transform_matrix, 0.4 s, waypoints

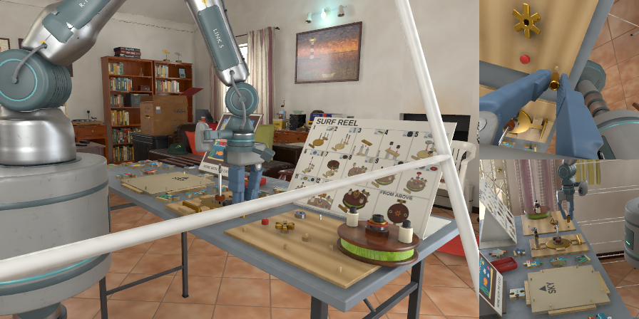R 409 -247 869, 0 1 -100, -100 -9 0, 16. Base. Camera -56 -884 1111, 58 80 -16, 81 -59 1
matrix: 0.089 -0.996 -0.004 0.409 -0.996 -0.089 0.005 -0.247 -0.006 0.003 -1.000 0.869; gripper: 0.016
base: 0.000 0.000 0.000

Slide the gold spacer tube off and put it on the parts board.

matrix: 0.088 -0.996 -0.004 0.410 -0.996 -0.088 0.005 -0.255 -0.006 0.003 -1.000 0.844; gripper: 0.006
